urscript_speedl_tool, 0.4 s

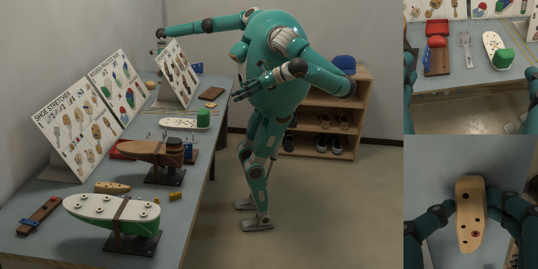R -253 806 2331, -1 100 -9, 11 9 99, 33, tips 0 -25 145, 12 24 147, -12 26 147. L 153 557 1387, -82 48 31, 35 0 94, 126, tips 0 75 145, 12 -74 147, -12 -74 147. Base. Camera 834, 0 48 88, 100 0 0

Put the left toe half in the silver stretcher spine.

speedl(in_tool([-0.001, -0.005, -0.057, 0.00, 0.00, 0.00]), a=5) # right
rq_move(220) # right
set_thumb([0.000, 0.025, -0.008]) # right
set_index([0.000, -0.020, -0.005]) # right
set_middle([0.000, -0.021, -0.006]) # right
speedl(in_tool([0.000, 0.000, 0.000, 0.00, 0.00, 0.00]), a=5) # left
rq_move(0) # left
set_thumb([0.000, 0.000, 0.000]) # left
set_index([0.000, 0.000, 0.000]) # left
set_middle([0.000, 0.000, 0.000]) # left
set_base([0.000, 0.000, 0.000])
